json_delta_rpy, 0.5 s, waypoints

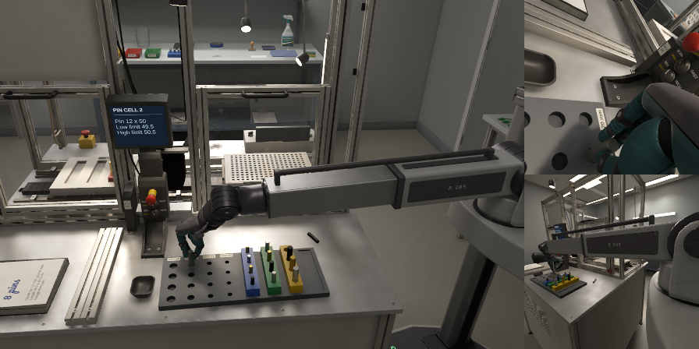R 890 -239 954, 0 0 -100, 60 -80 0, 8, tips 16 36 121, 23 59 122, 6 59 123, -8 29 73, -17 31 63. Base. Camera 1042 682 1718, -32 -81 -49, -94 35 2

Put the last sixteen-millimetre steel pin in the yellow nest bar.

{"arm": {"position": {"x": -35.4, "y": 6.4, "z": 48.9}, "rotation": {"roll": 0.0, "pitch": 0.0, "yaw": 5.4}, "grip": 0.00, "thumb": {"thumb_x": 0.9, "thumb_y": 9.6, "thumb_z": -3.1}, "index": {"index_x": -0.5, "index_y": -3.7, "index_z": -0.9}, "middle": {"middle_x": -0.1, "middle_y": -5.7, "middle_z": -2.1}, "ring": {"ring_x": 0.1, "ring_y": -1.6, "ring_z": -6.3}, "little": {"little_x": 0.0, "little_y": -0.5, "little_z": -5.3}}, "base": {"forward": 0.2, "left": 0.2, "turn_left": 0.0}}
